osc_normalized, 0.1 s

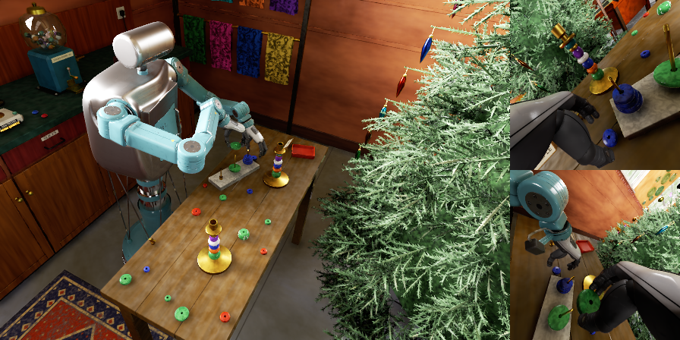R 425 55 183, 0 0 -100, 90 43 0, 44, tips 15 17 125, 24 76 126, 6 77 125. L 489 204 44, 0 0 -100, -94 34 0, 58, tips 15 -10 125, 23 -83 125, 6 -83 125. Base. Camera 704 -1074 1010, -12 76 -64, 98 21 6

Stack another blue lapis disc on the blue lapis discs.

[-0.003, 0.001, -0.016, 0.000, 0.000, 0.000, 0.38, 0.000, 0.000, 0.000, 0.000, 0.000, 0.000, 0.000, 0.000, 0.000, -0.002, 0.005, -0.011, 0.000, 0.000, 0.000, -0.18, 0.003, -0.019, 0.000, 0.000, 0.019, 0.000, 0.000, 0.011, 0.000, 0.000, 0.000, 0.000]
